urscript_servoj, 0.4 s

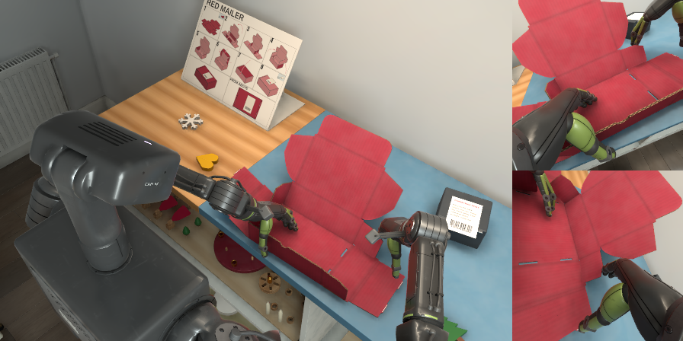R joints 61 43 -57 80 78 -67 -22, 570 -228 915, -5 -7 -100, 66 75 -9, 96, tips 15 -12 123, 16 107 123, 4 107 126, -12 107 121, -28 105 102. L joints 58 32 -80 117 30 -73 93, 439 4 886, -4 -36 -93, -100 -2 5, 96, tips 16 9 123, 21 -106 124, 4 -107 125, -13 -107 121, -28 -103 103. Torso joints 438. Base. Camera -141 -454 1893, 51 47 -72, 68 -74 0
servoj([1.0630, 0.7553, -0.9919, 1.3915, 1.3585, -1.1766, -0.3765]) # right
rq_move(0) # right
set_thumb([0.015, -0.012, 0.123]) # right
set_index([0.016, 0.107, 0.123]) # right
set_middle([0.004, 0.107, 0.126]) # right
set_ring([-0.012, 0.107, 0.121]) # right
set_little([-0.028, 0.105, 0.102]) # right
servoj([1.0139, 0.5664, -1.3932, 2.0401, 0.5254, -1.2726, 1.6202]) # left
rq_move(0) # left
set_thumb([0.016, 0.009, 0.123]) # left
set_index([0.021, -0.106, 0.124]) # left
set_middle([0.004, -0.107, 0.125]) # left
set_ring([-0.013, -0.107, 0.121]) # left
set_little([-0.028, -0.103, 0.103]) # left
set_torso([0.438])
set_base([0.000, 0.000, 0.0000])

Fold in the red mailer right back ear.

servoj([1.0496, 0.7016, -1.0301, 1.5875, 1.2407, -1.2114, -0.1226]) # right
set_thumb([0.016, -0.012, 0.123]) # right
set_index([0.023, 0.106, 0.124]) # right
set_middle([0.003, 0.106, 0.125]) # right
set_ring([-0.012, 0.108, 0.122]) # right
set_little([-0.028, 0.104, 0.102]) # right
servoj([1.0103, 0.5695, -1.3912, 2.0148, 0.5592, -1.2470, 1.6032]) # left
set_thumb([0.015, 0.008, 0.123]) # left
set_middle([0.003, -0.107, 0.125]) # left
set_ring([-0.015, -0.110, 0.120]) # left
set_little([-0.028, -0.104, 0.102]) # left
